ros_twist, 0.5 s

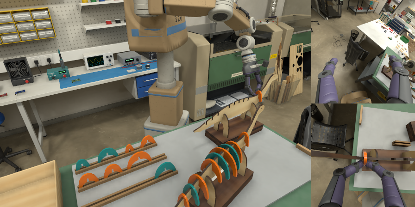R 495 -169 172, 31 -33 -89, -67 -74 4, 0, tips 0 -5 144, 0 11 145. L 425 294 437, 78 -35 -52, -12 -90 43, 126, tips 0 75 146, 0 -74 147. Base. Camera 381 -1117 619, -33 81 -49, 94 35 -6

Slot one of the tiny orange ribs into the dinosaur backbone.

right_twist: {linear: {x: -0.001, y: -0.001, z: -0.015}, angular: {x: 0.00, y: 0.00, z: 0.00}}
right_gripper: {position: 0.000}
right_thumb: {thumb_x: 0.000, thumb_y: 0.000, thumb_z: 0.000}
right_index: {index_x: 0.000, index_y: 0.000, index_z: 0.000}
left_twist: {linear: {x: 0.000, y: 0.000, z: 0.000}, angular: {x: 0.00, y: 0.00, z: 0.00}}
left_gripper: {position: 0.126}
left_thumb: {thumb_x: 0.000, thumb_y: 0.000, thumb_z: 0.000}
left_index: {index_x: 0.000, index_y: 0.000, index_z: 0.000}
cmd_vel: {linear: {x: 0.000, y: 0.000}, angular: {z: 0.000}}
